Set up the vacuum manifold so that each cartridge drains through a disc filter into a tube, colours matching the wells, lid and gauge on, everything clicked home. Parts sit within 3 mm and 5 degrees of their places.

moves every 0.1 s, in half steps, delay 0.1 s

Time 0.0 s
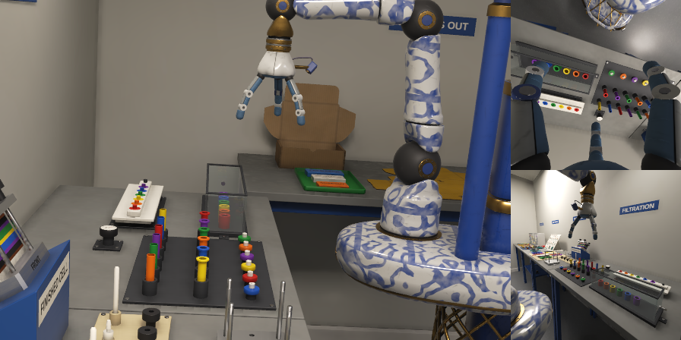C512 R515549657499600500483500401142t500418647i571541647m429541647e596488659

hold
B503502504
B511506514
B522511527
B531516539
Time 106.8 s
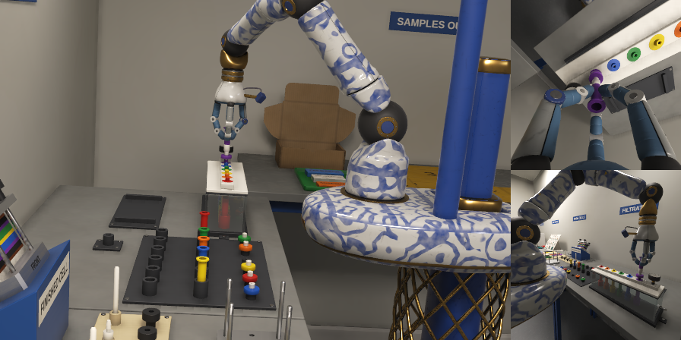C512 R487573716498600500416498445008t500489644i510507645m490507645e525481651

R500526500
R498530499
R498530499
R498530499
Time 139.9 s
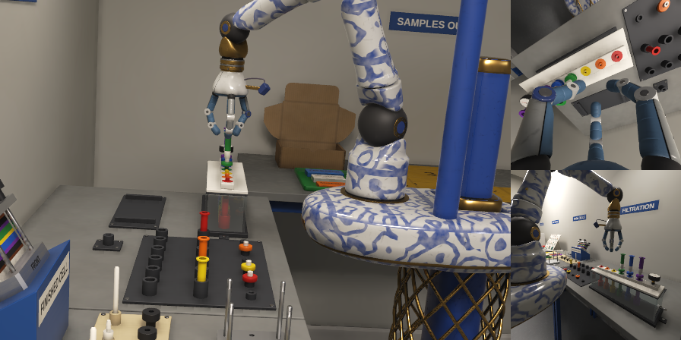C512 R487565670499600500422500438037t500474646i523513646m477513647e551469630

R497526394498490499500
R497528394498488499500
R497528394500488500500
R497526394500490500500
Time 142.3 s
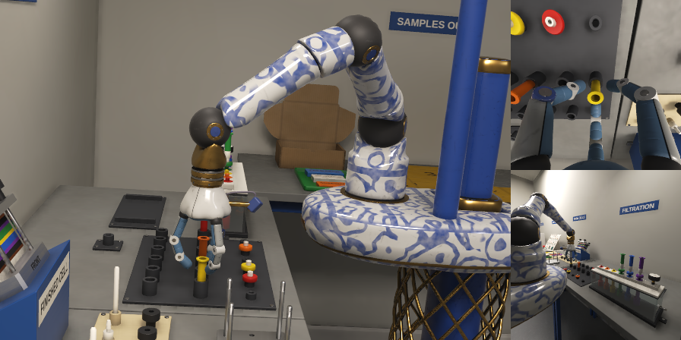C512 R485608554500600501455500411037t500474646i523513646m477514647e547503580

hold
hold
R500500500
hold
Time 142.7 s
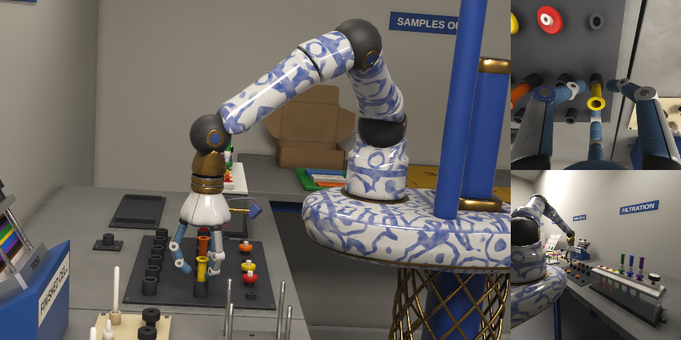C512 R484609554500600500455500411037t500474646i523513646m477514647e548503579

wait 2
Rt500505500i495497500m505497500
Rt500511500i491495500m510494500
Rt500512500i490494500m510494500
Rt500510500i490494500m510494500
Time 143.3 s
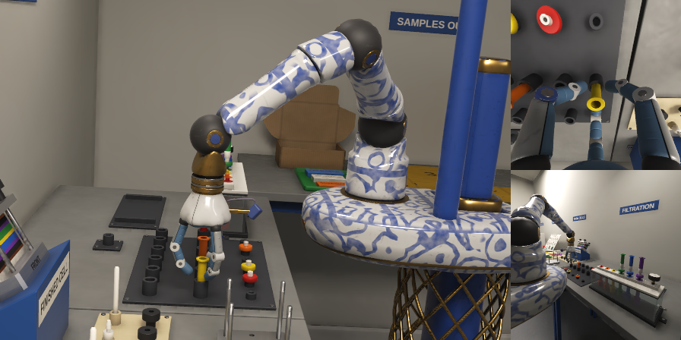C512 R484609554500600500455500411020t500483647i516509647m484509647e548503579

Rt500506497i492495496m508495496
Rt500501500i498499500m502499500
Rt500508496i490494494m510494494
Rt500517491i480489487m520489487
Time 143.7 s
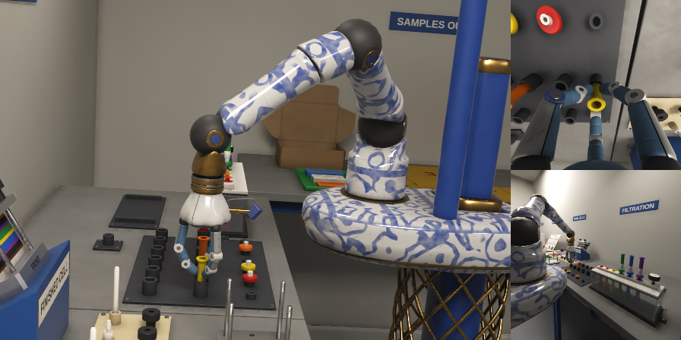C512 R484609554500600500455500411013t500486646i513507647m487507647e548503579

Rt500523486i472484478m528484478
Rt500522487i473485480m527484479
hold
hold
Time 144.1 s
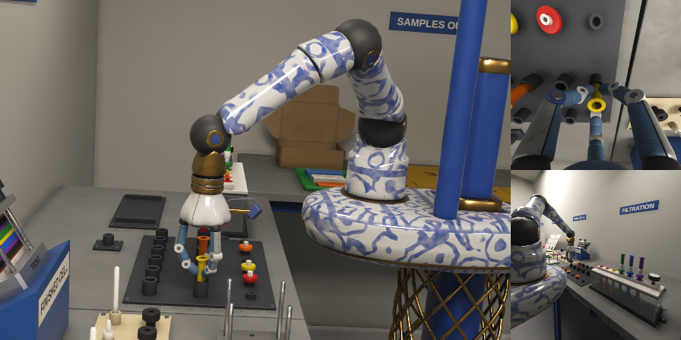C512 R484609554500600500455500411009t500489645i511507646m489506646e548503579

hold
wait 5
R500482500t500529479i464479466m536479466
R500460500t500533474i460477458m540477458
R499440502t500534473m541477456
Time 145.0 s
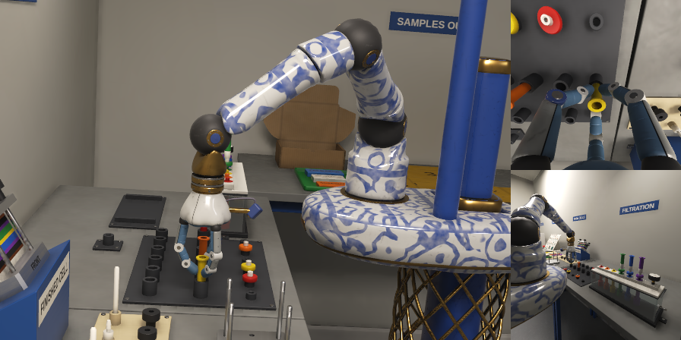C512 R484606554500600500455500411008t500489645i511506645m489506645e548501581

R504430506i460477458
R517440522t500533474i460476457
R530456543e532454527
R545476564e536450533
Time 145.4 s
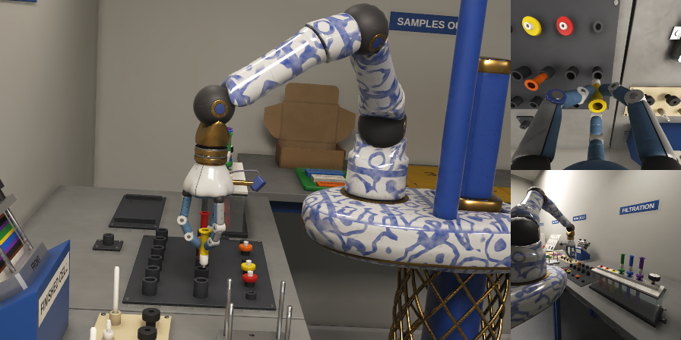C512 R487594557499600500455499411008t500490645i511507645m489507645e553492586

R553490581e537446541
R559498588e534448547
R559502586e532454548
R555514580
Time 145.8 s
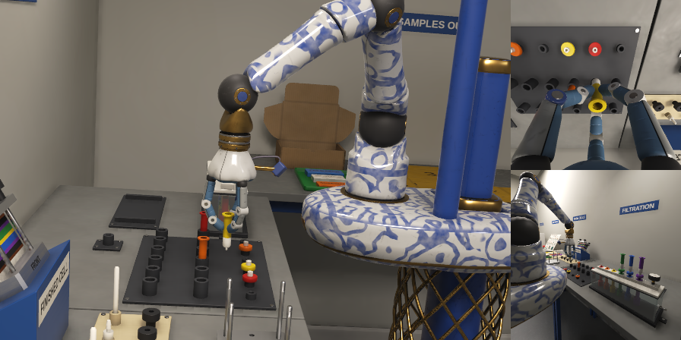C512 R498592574499600499455499411008t500490645i511507645m489507645e561481596

R547526570
R529534545
R512536518
R503526503
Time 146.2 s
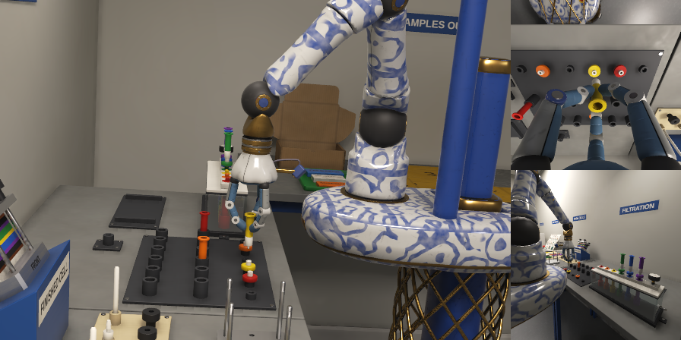C512 R506598586499600499455499411008t500490645i511507645m489507645e561478600

R502512501
R499504502
hold
hold
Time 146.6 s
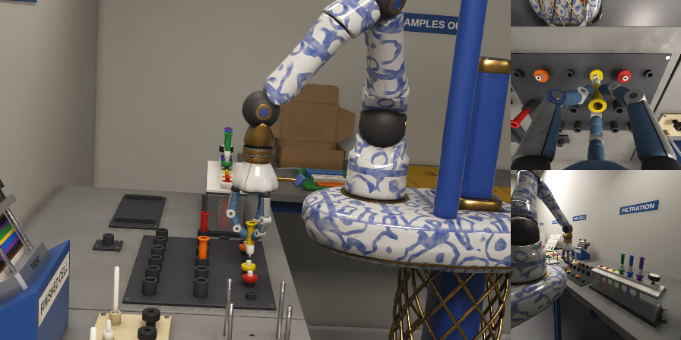C512 R506600586500600500455500411008t500490645i511507645m489507645e560479599

R500500500
hold
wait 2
R502500501497500503500
R504502502496500505500
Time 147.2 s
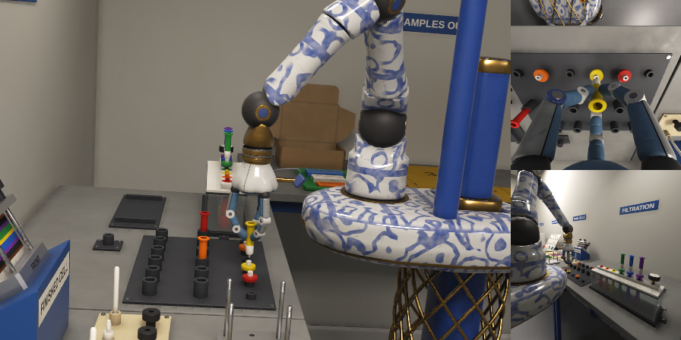C512 R506601586499600499455499411008t500490645i511507645m489507645e560479599

R502506501
R500510500499500502500
R500512500
R502512501
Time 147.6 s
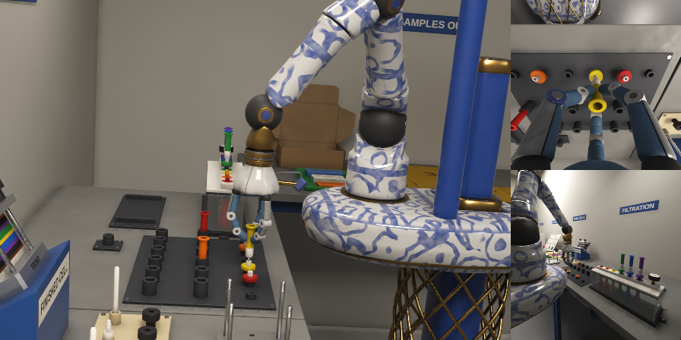C512 R506603586497600498455497411008t500490645i511507645m489507645e560479599

R500516500
R500520500
R500524500
R502526501
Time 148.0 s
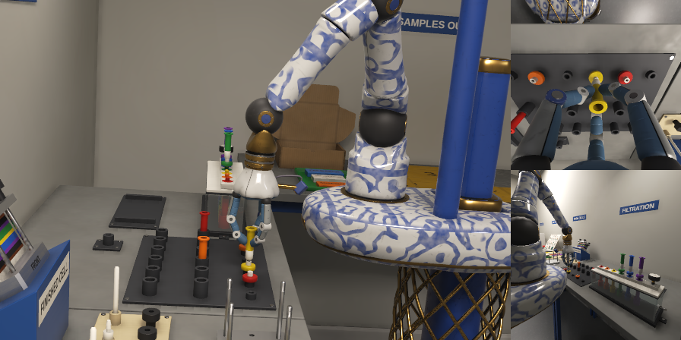C512 R506604586497600498455497411008t500490644i511507645m490508645e558480598

R500526500
R500528500e490516483
R501528498501500498500
hold
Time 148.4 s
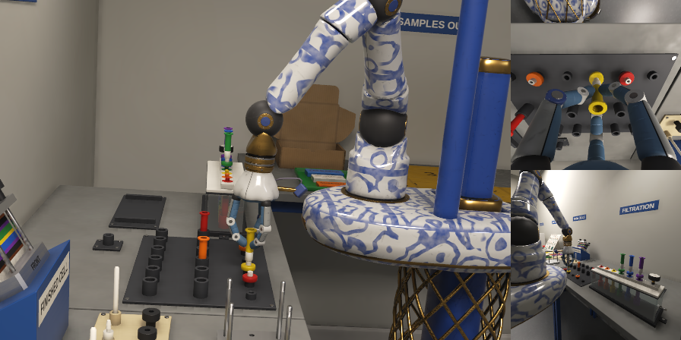C512 R506605586497600497455496411008t500490644i511507645m490508645e558480598

hold
R501506498
R501484498
R500454500
